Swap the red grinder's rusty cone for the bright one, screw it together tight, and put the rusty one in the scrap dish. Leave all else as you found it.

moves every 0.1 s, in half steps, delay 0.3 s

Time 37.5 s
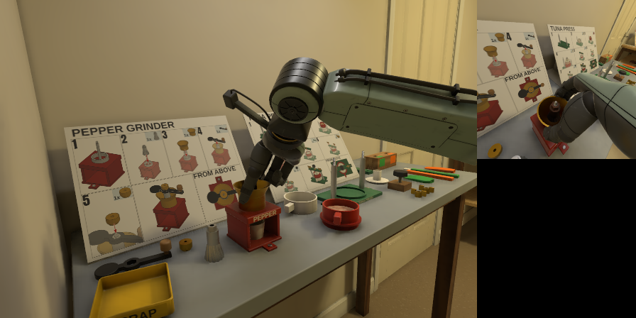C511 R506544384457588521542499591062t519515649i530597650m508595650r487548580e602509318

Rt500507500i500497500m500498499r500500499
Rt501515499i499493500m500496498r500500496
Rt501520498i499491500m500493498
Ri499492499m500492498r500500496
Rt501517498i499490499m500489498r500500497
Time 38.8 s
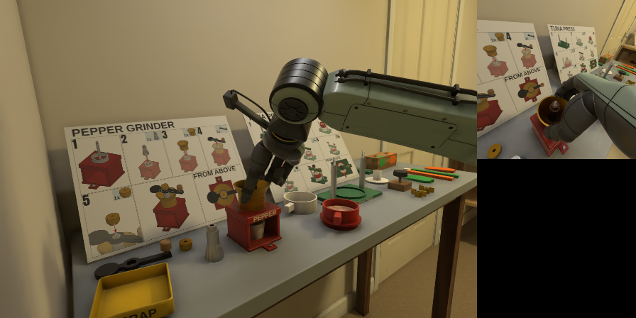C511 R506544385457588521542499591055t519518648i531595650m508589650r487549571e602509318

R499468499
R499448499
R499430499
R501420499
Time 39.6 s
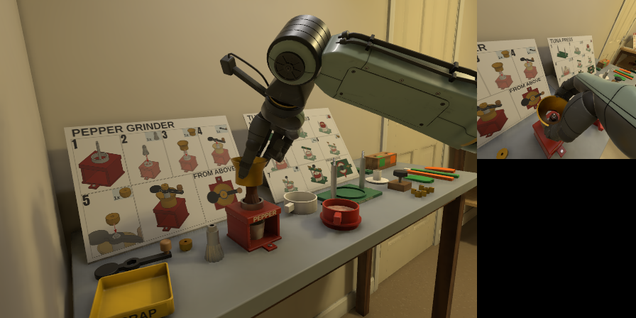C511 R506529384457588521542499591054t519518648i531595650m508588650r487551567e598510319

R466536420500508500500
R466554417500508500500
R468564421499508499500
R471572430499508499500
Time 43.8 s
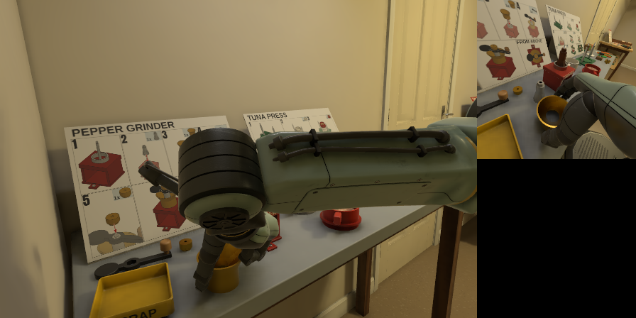C511 R491564348468591527557495582083t520505648i531608650m508606650r487549575e579509319

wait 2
R507478493t500506500i500496500m500496500
R517452488500498500500t500510500i500492500m500493500
R531428500500494503500t500512500i500490500m500490500
R541416518500492503500t500512500i500489500m500489500
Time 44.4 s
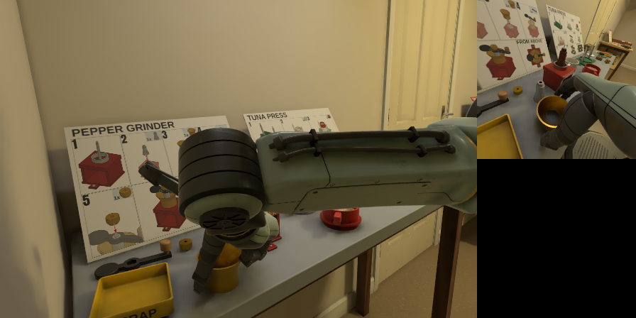C511 R491564348468591527557495582092t520501648i531612650m508611650r487548580e579509320

R547418543500492503500t500512500i500489500m500489500
R546428564501490504500t500510500i500489500m500489500
R542438580500490506500t500502500i500495500m500495500
R539446589500492506500t500502500i500495500m500495500
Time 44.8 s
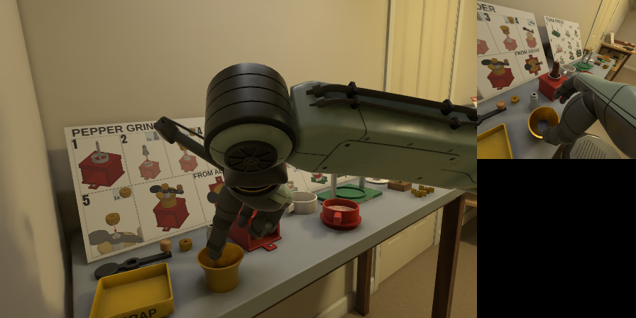C511 R497549348466590526554496584070t520513648i531602650m508601650r487548580e587510321

R538458590501492504500t500497500i499500500m501500500
R534468589504492504500t500504500i499497500m500498500r500500499
R522484575504494504500t500501500i500498500m500499500r500500501
R512498556503496503500t500502500i500499500r500501500
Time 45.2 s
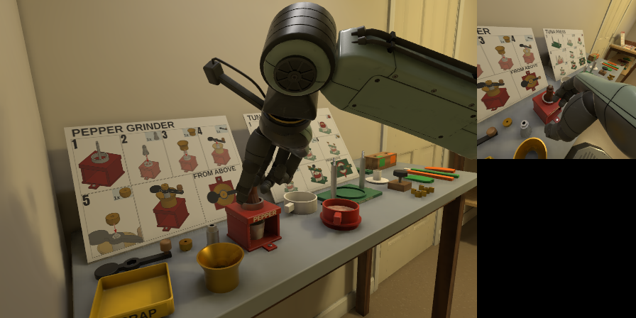C511 R506535365461589521547500588053t520520648i531592650m508592650r487548580e600510321

R503504534t500508499i500496499m500495499r500500498
Rt500501500i501500500m501500500r500500499
Ri500501500m500501500r500500501
Ri500502501
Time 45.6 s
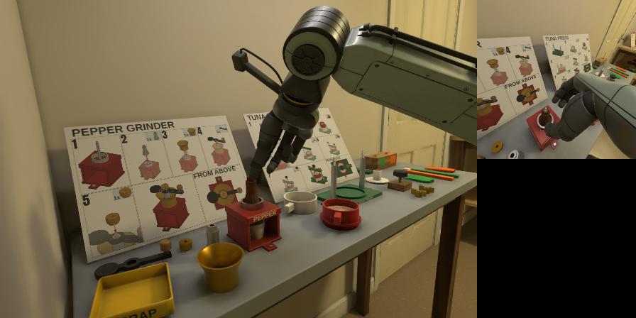C511 R511531381457588519542501591049t520522648i531590650m508590650r487548580e604509318

Rt500499500i500500501m500499500r500500501
R494510503t500504500i500496500m500496500
R487524504i500494500
R483532506i500494499m500496500
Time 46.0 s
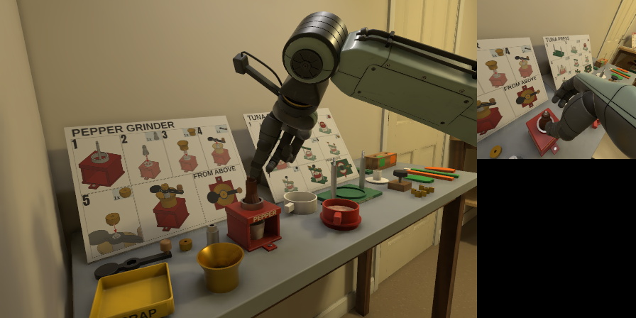C511 R511531382457588520542500591047t520523648i531590650m508590650r487549580e604509317

R482534507t500503500i500495500m500496500
R486532509i500495500m500496500
R489524506t500503500i500496500m500496500
R494512503t500503500i500495500m500496500
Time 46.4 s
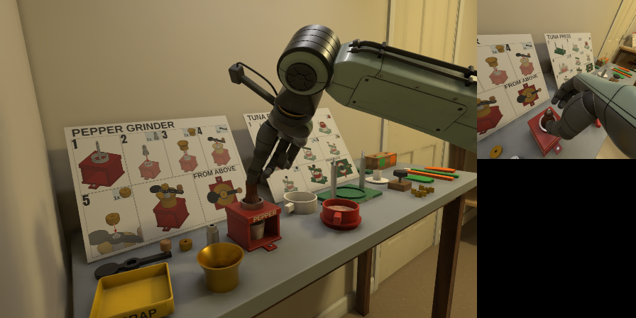C511 R508536383457588520542500591039t520527648i531584650m508586649r487549580e603509318

Ri500495500m500496500
R500500500t499503500i500495500m500496500
Rt499503500i500495500m500496500
Rt500503500i500495500m500496500
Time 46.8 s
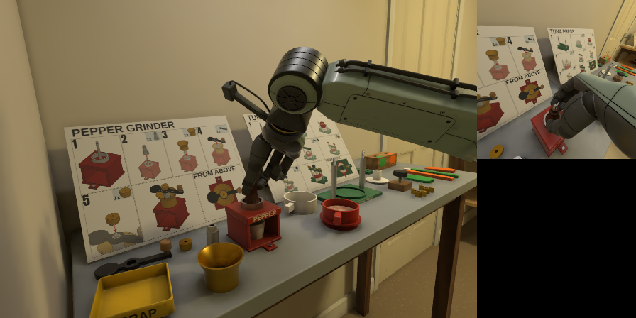C511 R506541384457588520543500590032t520529648i531580650m508581649r487549580e601509318

Rt500504500i500495500m500496500
Rt500504500i500500499m500496500
Rt500504500m500496500
Rt500499500i500499500m500501500
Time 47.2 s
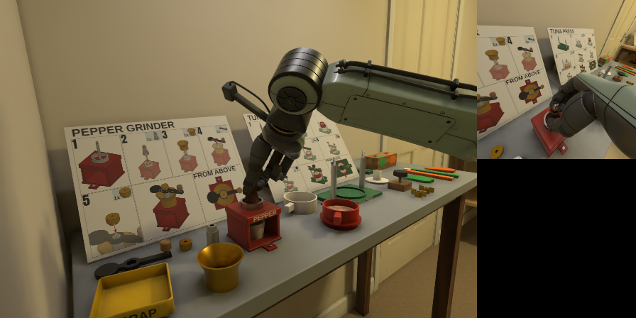C511 R506541384457588521543500590022t519533648i531573650m508576650r487549580e601509318

Rt500505499i499494500m500498499r500500499
Rt501512497i499491498m500494497r500500496
Rt501514496i498491497
Rt501511497i499493498r500500496
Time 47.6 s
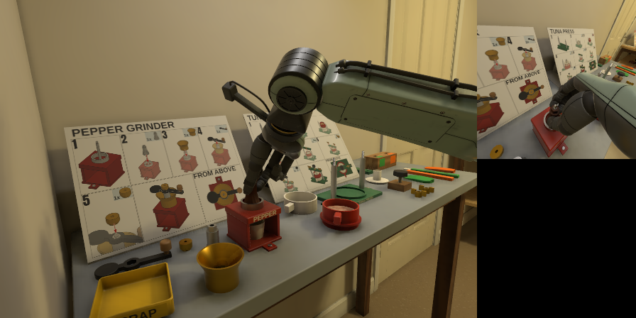C511 R506541384457588521543500590019t520536649i531573650m508573650r487549580e601509318

R500488500t501512497i499492498m499494498r500500497
R500472500r500500497
R499448499t502514496i498491497m499493497r500500497
R499428499t503515496m500494498r500501497
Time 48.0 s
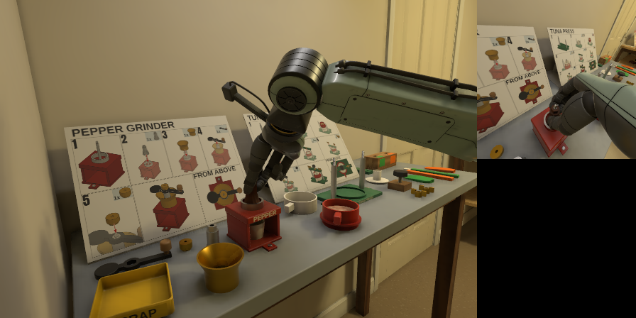C511 R506541384457588520543500590015t519537648i531571650m508573649r487549576e601509318

R499420499500498500500t503516495i497490496m500493497r500501497
R497420497500494500500t504517495r500501497
R481444485500488500500r500501497
R460478467500482500500
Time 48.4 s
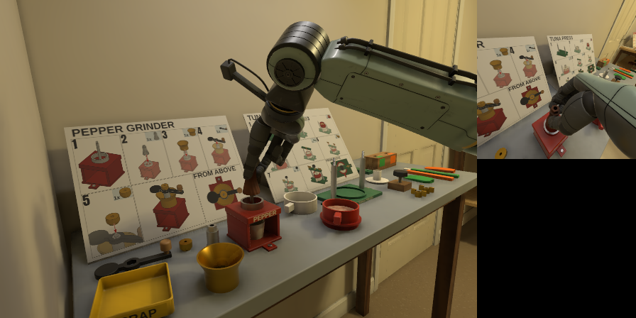C511 R506531384457588521543500590014t518538648i531570650m507571649r487549572e599510319

R443510450500474500500
R433532440500468500500r500501499
R428544436499464501500
R430550437499464501500
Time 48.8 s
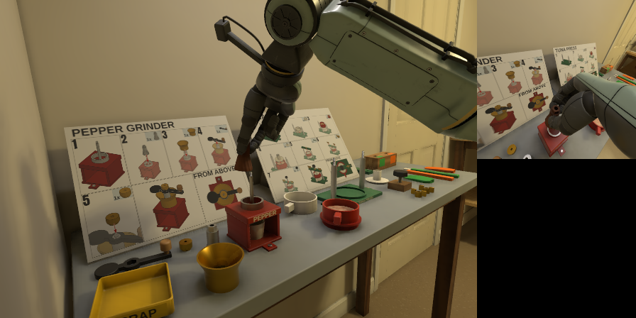C511 R501519380456588517535500594014t519538648i531570650m508571649r487550568e594510321

R433552437499464501500
R430552437499464501500
R430554437499464501500
R430554437500464503500
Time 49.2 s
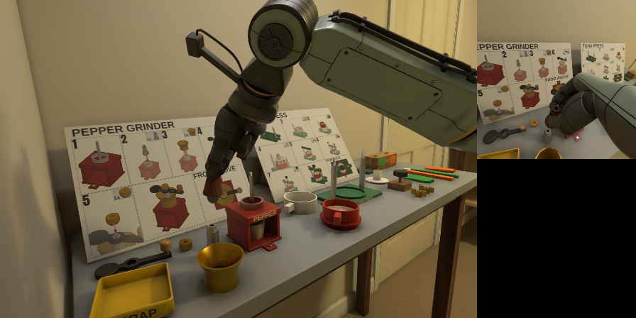C511 R488527368454588507513500599014t519538648i531570650m508571649r487551568e593510321

R431552439500464503500
R433548443499466501500
R444538451499472501500
R459526462499480501500
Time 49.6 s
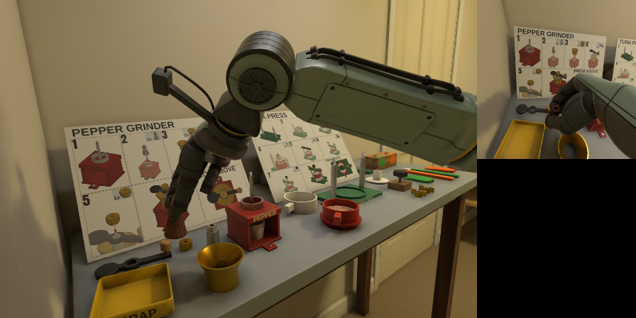C511 R470541352454588493483499599014t519538648i531570650m508571649r487551567e590510322

R477512480499488501500
R493502493
hold
R501498501
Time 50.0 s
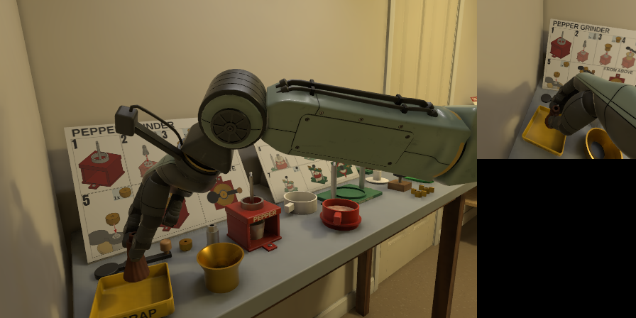C511 R458549340456588483463499593014t519538648i531570650m508571649r487551567e584510322

hold
hold
R499512499503500497500
R496526499504500493500
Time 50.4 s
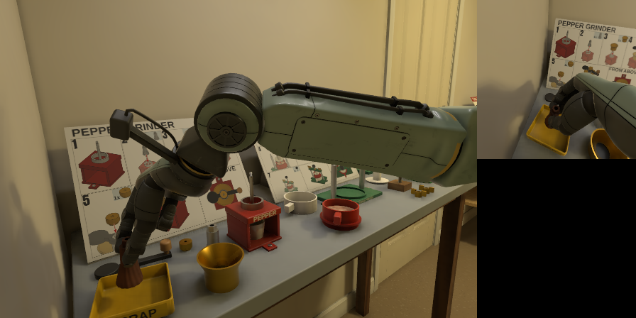C511 R457550339456588482461500592014t519538648i531570650m508571649r487551567e583510322

R494532497503500491500
R496530499503500491500
R499524499504500493500
R499514499
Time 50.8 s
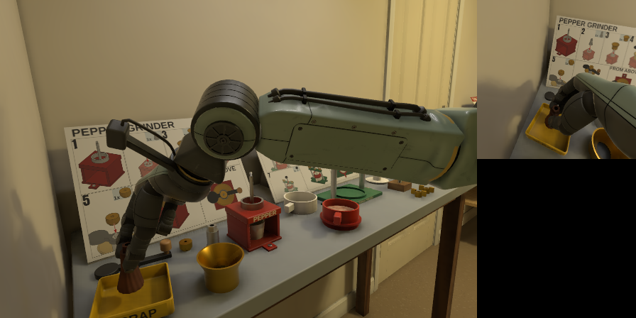C511 R457552339458589483461499592014t519538648i531570650m508571649r487551567e582510322

R500504500501500499500
R501500499
hold
R500500500
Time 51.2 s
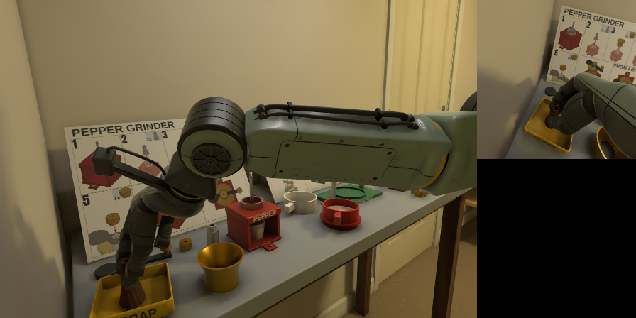C511 R456559339463592485461499592014t519538648i531570650m508571649r487551567e579509321

R500502500t503513496i499492497m500496498
Rt501505499i500497499m500499500
Rt500499500i500501500m500501500
hold
Rt500499500i499501500m500501500
Rt500499500m500501500
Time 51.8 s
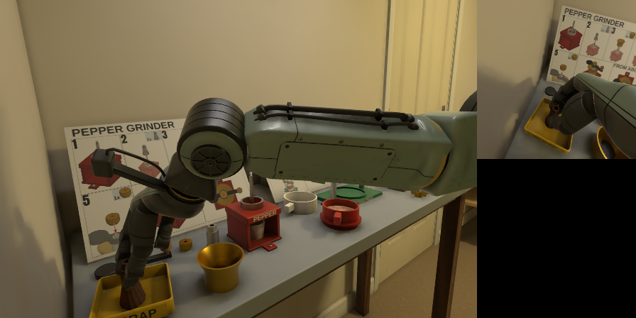C511 R456559339463592485461499592014t519538648i531570650m508571649r487551567e579509321

R500500500t500497500i500503500m500504500
Rt500493500i500509499m500509500r500499503
Rt501490500i500515499m500513500r500498507
Rt501489500i500514500m500512501r500498509
Rt500492501m500509501r500498508
Rt500496500r500499505
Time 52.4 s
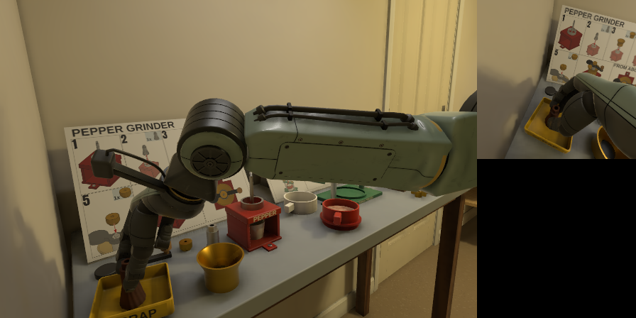C511 R456559339463592485461499592024t519533648i531575650m508576649r487551568e579509321

Rt500499500r500500503
hold
R501496501r500500501
R509480503
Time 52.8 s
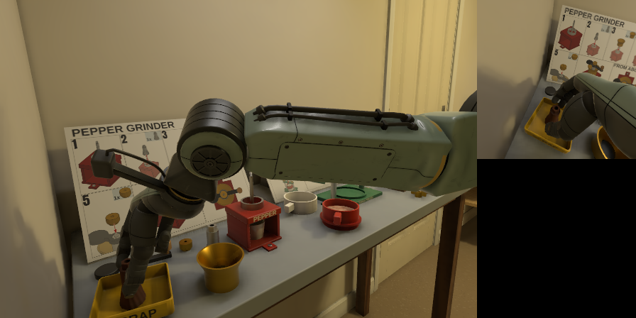C511 R456559339463592485461499592047t519522649i531589650m508589650r487548577e579509321

R517462508501498499500
R526454517504488493500
R531454525510476487500
R537468536513472484500
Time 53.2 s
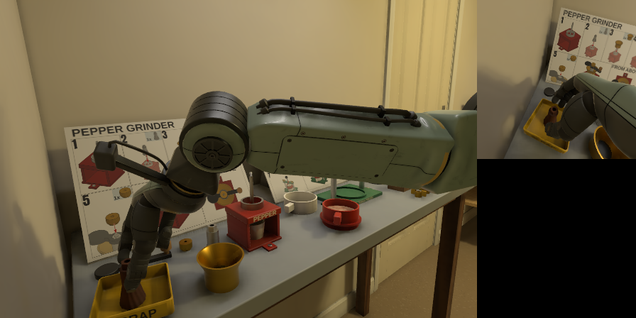C511 R457556339464592485460499592048t519522648i531589650m508590650r487548580e579509321

R543482545513472484500
R543492548513472484500
R543498550513472484500
R543500550513472484500
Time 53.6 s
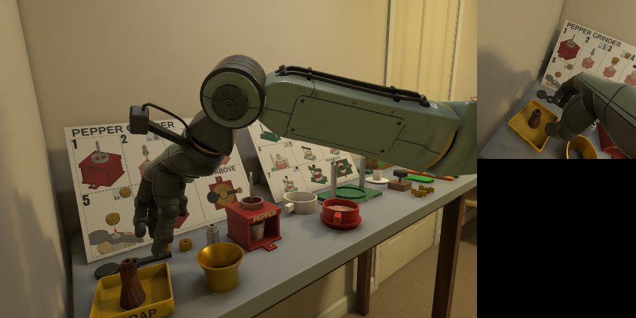C511 R465548346475596487445497583048t519522648i531589650m508590650r487548580e584510322

R542502549513472484500
R542502549513472484500
R540502545511474486500
R533498535510478490500
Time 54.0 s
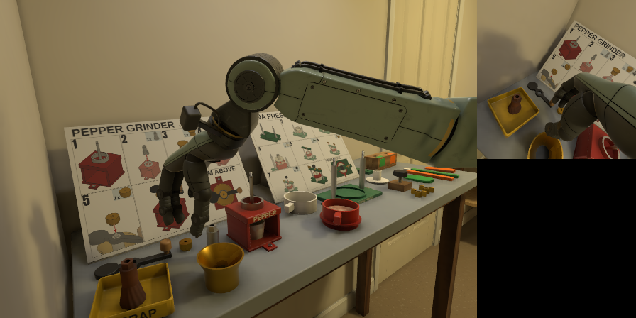C511 R474547356487599491430497571048t519522648i531589650m508590650r487548580e588510322

R522496524508486491500
R510498513506494494500
R503500503501498499500
hold
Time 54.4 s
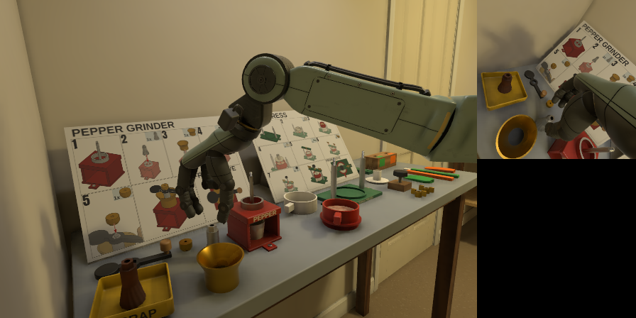C511 R483547366498600498417499555048t519522648i531589650m508590650r487548580e590510322

R500500500
R500502500t500502500i500498500m501498500
R500514500t500505500i500495500m501495500
R499530499i500495500
R499538499t500504500i500495500m500495500
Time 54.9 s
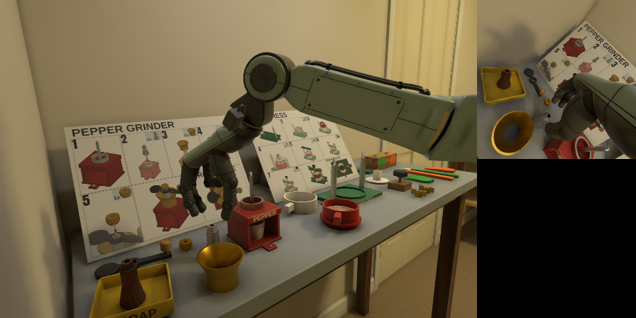C511 R485547367500600500415500553048t519522648i531589650m508590650r487548580e590510322

R500538500t500504500i500495500m500495500
R500534500i500495500m500495500
R501526499t500504500i500495500m500495500
R501514499t500504500i500495500m500495500
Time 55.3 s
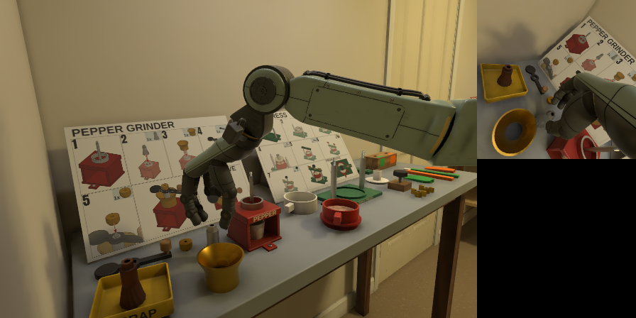C511 R484553367500600500415500553038t520527648i531584650m509585650r487548580e590510322

Rt500504500i500495500m500495500
Rt500504500i500495500m500495500
Rt500504500i500495500m500495500
Rt500504500i500495500m500495500
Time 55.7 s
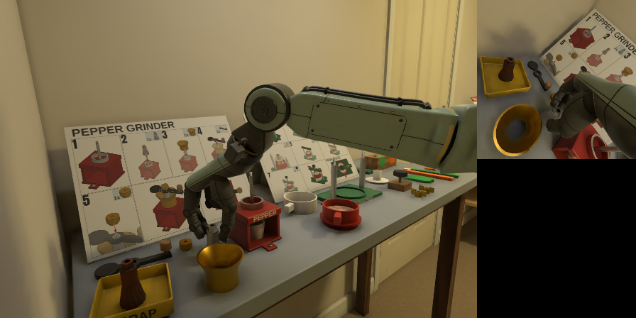C511 R485558367500600500415500553029t520530649i531578650m509579650r487548580e591510321

Rt500504500i500494500m499500500
Rt499500500i500494500
Rt500505499i499498499m500496499
Rt501510497i499496498m500493498r500500496
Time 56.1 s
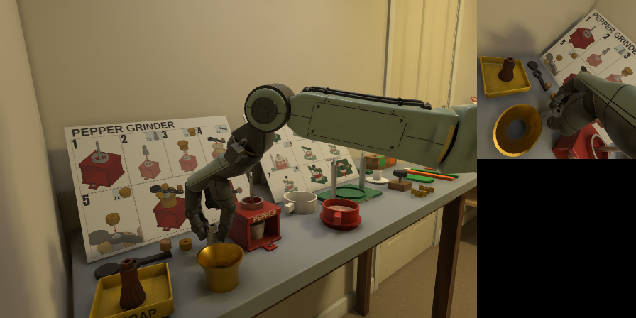C511 R484558367500600500415500553019t520535649i531572650m509574650r487548580e591510321

Rt501508498i499498498m500495498
Rt501509498
Rt501510497i499496498m500496498r500500497
R500498500t501511497m500495498r500500497
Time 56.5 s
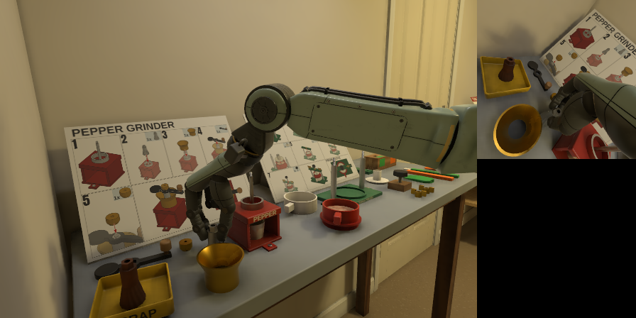C511 R484558367500600500415500553015t519536649i531570650m508572650r487548579e591510321

R500486500i499495498m500494498r500500497
R500472500500502500500i499494499r500501497
R501460501499510501500t501511497r500501497
R503448503497520503500t501512497i499494498m499493497r500501497
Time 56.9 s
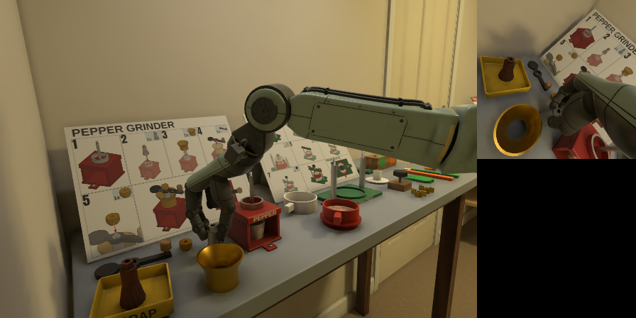C511 R485558367500600500415500553015t520537648i531570650m508572650r487548574e591510321

R504436504497528506500t502514497i499493498m499492497r500501497
R510430507497532506500t502515496
R514428511496534504500i499493498r500501498
R517428514496534504500r499502499
